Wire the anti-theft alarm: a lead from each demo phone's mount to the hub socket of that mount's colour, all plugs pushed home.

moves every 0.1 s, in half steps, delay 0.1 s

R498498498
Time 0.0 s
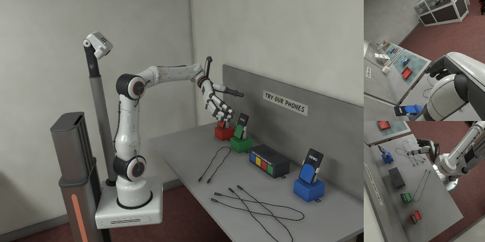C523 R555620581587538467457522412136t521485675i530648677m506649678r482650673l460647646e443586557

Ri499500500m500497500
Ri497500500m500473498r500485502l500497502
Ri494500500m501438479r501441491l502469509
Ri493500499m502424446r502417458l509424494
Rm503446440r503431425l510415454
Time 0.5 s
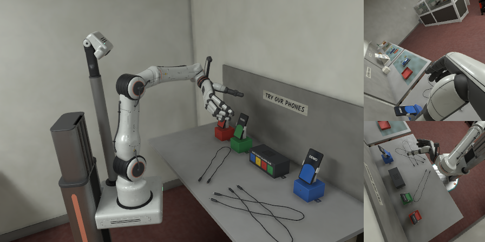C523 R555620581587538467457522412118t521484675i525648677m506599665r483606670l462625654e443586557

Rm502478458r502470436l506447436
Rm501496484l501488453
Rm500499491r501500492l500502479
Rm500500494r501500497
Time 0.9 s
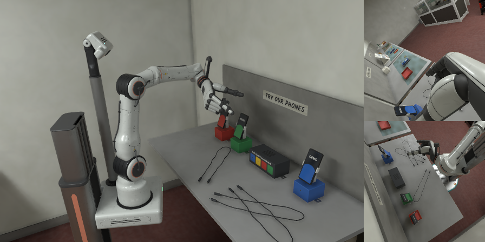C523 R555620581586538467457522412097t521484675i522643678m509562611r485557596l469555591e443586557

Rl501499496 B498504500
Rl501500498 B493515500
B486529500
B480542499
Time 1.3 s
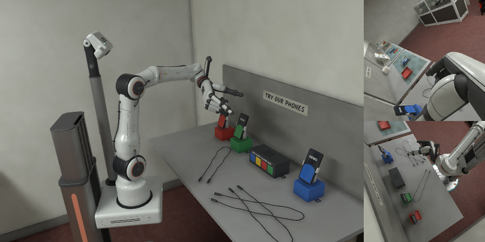C523 R554620584586538467457522412097t521484675i522643678m509562606r486557594l470555585e440586563

B477549499
B477550500
B478547500
B482537500
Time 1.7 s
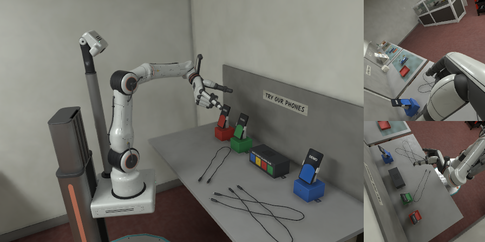C523 R542620605586538467457522412097t521484675i522643678m509562606r486557594l470555585e429586583

B488526500
B495511500
hold
hold
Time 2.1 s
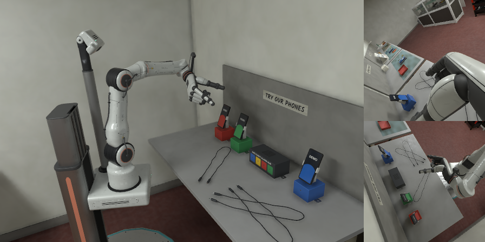C523 R537620614586537466457522413097t521484675i522643678m509562606r486557594l470555585e425586590

hold
hold
hold
hold
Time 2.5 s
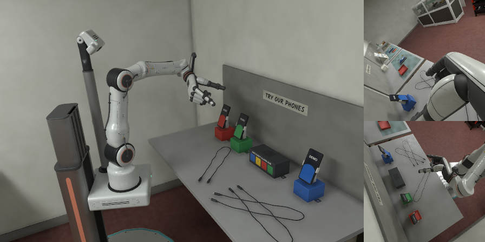C523 R537620614586538467457522413097t521484675i522643678m509562606r486557594l470555585e425586590

hold
R503490496496492501500t500505501i500497500
R507482495490482503500t500510501i500491500
R507488491479472507500t500514501i500492499
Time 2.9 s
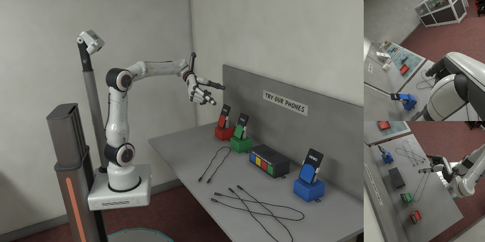C523 R538619614588537471462518409088t522490676i522637680m509562606r486557594l470555585e423585588

R509500489470464510500t500513500i500494498
R511508489466460514500t500512500i500493499
R511512489466462514500t500512500i500488500
R509516489466462514500t500513500i500486500
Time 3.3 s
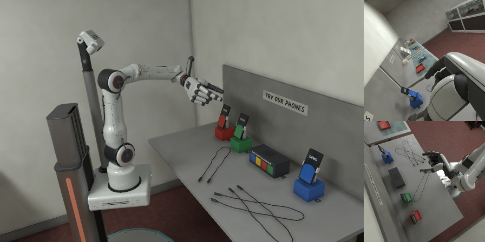C523 R541620613590540486488492401066t522506677i522626678m509562606r486557594l470555585e416584579

R509518489464462515500t500512500i500487499
R508518489464462515500t500510499i499487491
R509522489464464515500t500509494i500487483
R509526489464464515500t500510486i502489481
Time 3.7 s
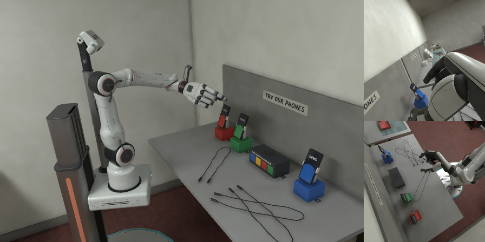C523 R544625612587549499518466408041t522521675i521606668m509562606r486557594l470555585e407584571

R509528489464464515500t500508485i502490489
R508530487462466515500t500503492i502490496
R508534487462466515500t501505491i501494499
R508538487462468515500t502510493i501494499
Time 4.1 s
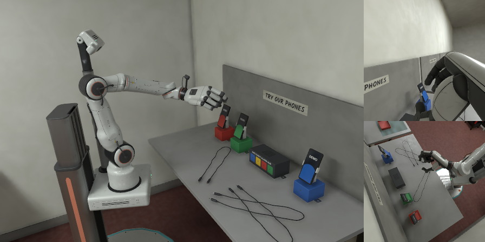C523 R546632610580559506545446429027t522530660i524594657m509562606r486557594l470555585e398586566

R508540485462468515500t502511495i500496500
R508542485461468517500t501508498
R506544485461468517500t501504500i500498500
R502548484461466517500
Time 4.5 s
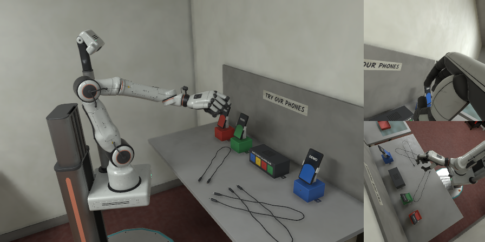C523 R548642607571571505566436461014t524541655i524591657m509562606r486557594l470555585e392587566

R502548484463466519500t500501500
R500550482463466519500t500499499i500498499
R500550482465466520500t500503498i501494498m500500497r500501497l500501497
R498552482465466520500t500501500i500499500m500501500r499500500l500500499
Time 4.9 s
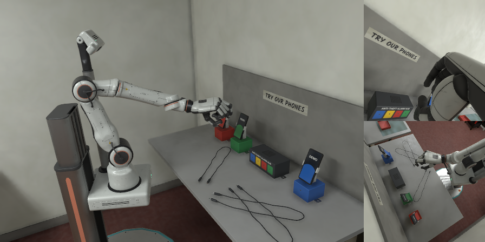C523 R548654603559581500581441498012t524542654i525588656m509561605r486557593l470556584e389588570

R496552483467464520500t500504499i500497499m500500499r500500499l500500499
R494552483467464520500t500500501i500502501m500500502r500500502l500500501
R492554481469462522500t500500501r500500501
R490550483473462523500
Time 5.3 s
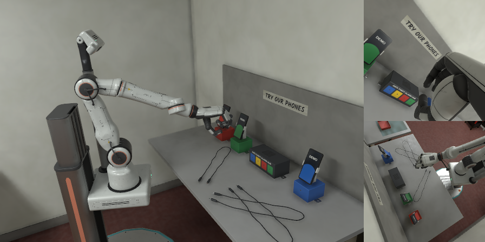C523 R546666600547588493584458534010t524544654i525589657m509561605r486557594l469556584e393586575

R490550483475460521500
R488552482475458521500
R488550482477458521500
R486548482481456524500
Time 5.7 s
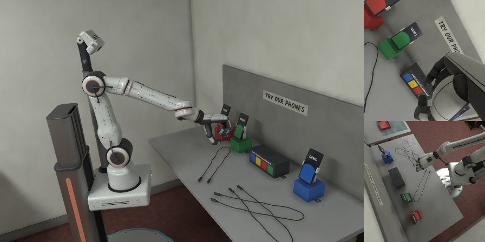C523 R543678596536593487573481566010t524544655i525589657m509561605r486557594l469556584e403585578

R484548484483454524500
R484546484483454522500
R484542484485454520500
R484540484489454521500
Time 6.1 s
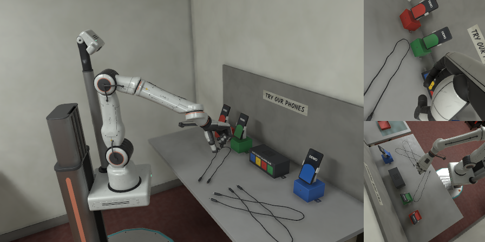C523 R540687593526595485550499586010t524544655i525589657m509561605r486557594l469556584e414584577

R484540486489454521500
R483540488491452521500
R483538488493452521500
R483536488493450519500
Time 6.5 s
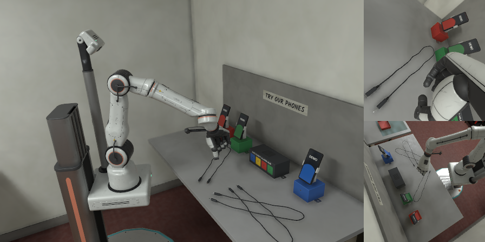C523 R535697590516598486511513599010t524544655i525589657m509561605r486557594l469556584e433586575

R483534488493450519500
R481534487495450520500
R481534487497452520500
R481536487497452520500
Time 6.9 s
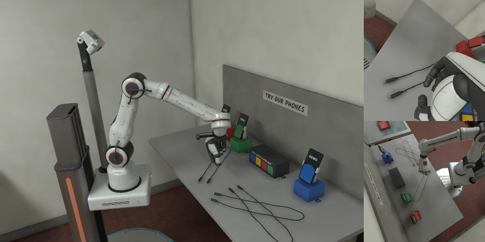C523 R531705587508599487471515595010t524544655i525589657m509561605r486557594l469556584e448591574

R479538487499452522500
R479540487501454522500
R478542485501458522500
R480540485499470520500
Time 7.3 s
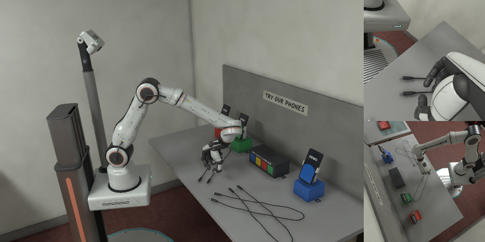C523 R526714584497599488438507578010t524544655i525589657m509561605r486557594l469556584e462598574

R486536486500482516500
R491522491501490508500
hold
hold
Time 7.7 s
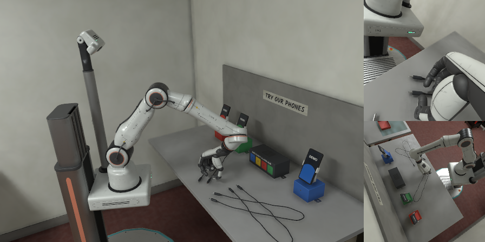C523 R524719582491599488431502572010t524544655i525589657m509561605r486557594l469556584e468602574

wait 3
R498498500
R496498499
hold
hold
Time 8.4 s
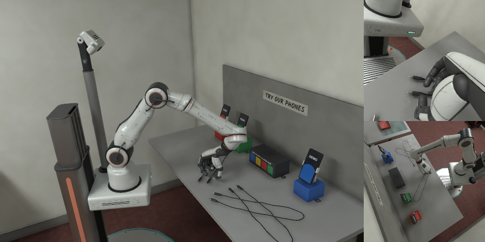C523 R523719582491599488431503572010t524544655i525589657m509561605r486557594l469556584e467602574

hold
R498500498
R497504496
R495506493500500502500
R495508495
R496510497
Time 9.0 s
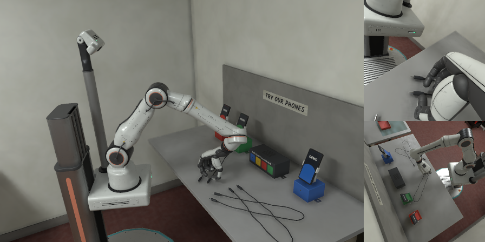C523 R523720581490599488431502572010t524544655i525589657m509561605r486557594l469556584e468603574

R496510497
R499508496
R498508498
R498510500
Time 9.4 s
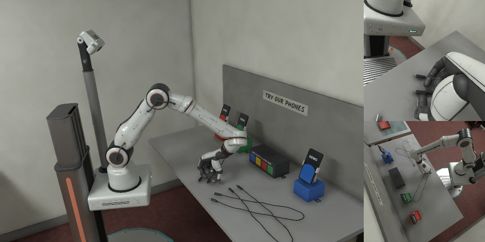C523 R523723581490599488431502573010t524544655i525589657m509561605r486557594l469556584e469604573

R498510500
R498508500
R498508500
R498510500
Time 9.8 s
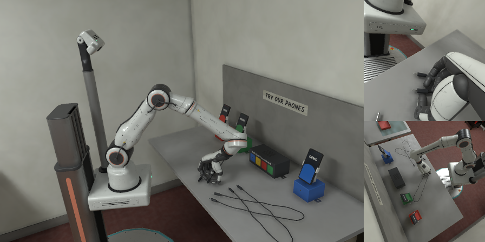C523 R523725581490599487431502572010t524544655i525589656m509561605r486557594l469556584e470604573

R498498500i499501500
hold
hold
hold
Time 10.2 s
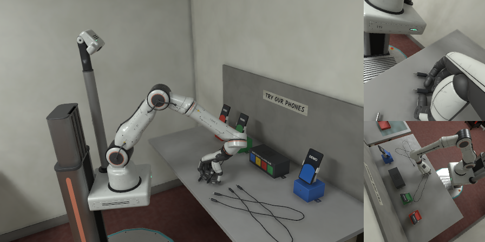C523 R523725581490599487431502572011t525544655i525590656m509562606r486557594l469556584e470604573

hold
hold
Rt500505500i501496500
hold
Ri501495500
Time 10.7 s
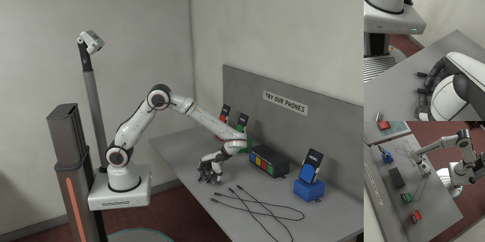C523 R523725581490599487431502572006t525547655i525587656m509562606r486557594l469556584e470604573

Rt500503500i500495500
Ri500495500
Rt500502500i500495500
Rt500503500i501495500
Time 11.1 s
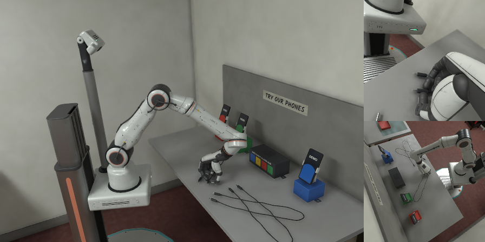C523 R523725581490599487431502572000t525550655i526582657m509561605r486557594l469556584e470604573

R498498498t500504500i500499500
Rt500505497i501495497m500500499r500500499l501500499
Rt501512493i502488492m500500496r500500496l501500496
R498498500t502518489i504481488m500499495
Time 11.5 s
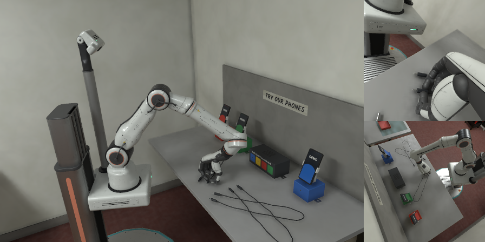C523 R523725580490599487431502572000t525553654i526580656m509562604r486557592l470556583e470604573

Rt502518490m500500495r500500496l501501496
Rt502519491i504482490m500500495r500500496l501501496
R498500500t501515493i503484492m500500495r500500496
R498502500t500511495i502488495m500500496r500501496l500501497
